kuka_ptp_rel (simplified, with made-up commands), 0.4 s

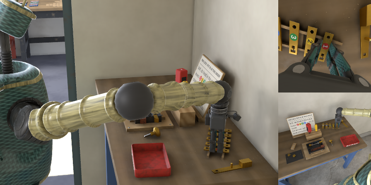R joints 150 60 22 100 -66 -75 66, 688 -540 30, 1 0 -100, -72 -69 -1, 24. Torso joints 464. Base. Camera -382 -1690 852, 49 79 -36, 85 -53 0

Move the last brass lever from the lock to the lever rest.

PTP_REL {A1 -0.20, A2 -0.01, A3 -0.09, A4 -0.09, A5 0.03, A6 0.20, A7 -0.03}
GRIP(28.9)
